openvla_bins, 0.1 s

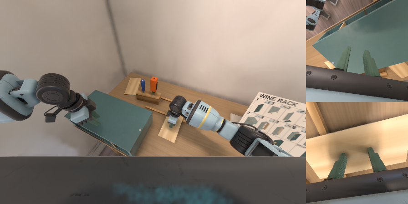R 132 141 695, 1 62 78, -43 71 -56, 50. L -257 81 468, 15 57 81, -42 -70 58, 30. Base. Head 0 50. Camera 651, 0 -64 -77

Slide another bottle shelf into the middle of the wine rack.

127 129 127 128 128 128 115 128 128 128 128 128 128 70 128 128 128 128 128
